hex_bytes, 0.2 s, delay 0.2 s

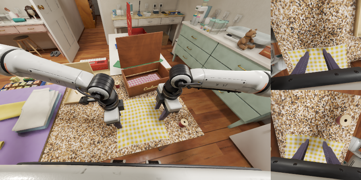R 129 453 219, -5 100 -1, 19 0 -98, 54. L -84 453 177, 5 100 1, -20 0 98, 54. Base. Head 1 50. Camera 480, 0 77 64, 100 0 0

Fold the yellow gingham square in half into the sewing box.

7F67FC87E80080080F93E80981588580080080E941800800800800800
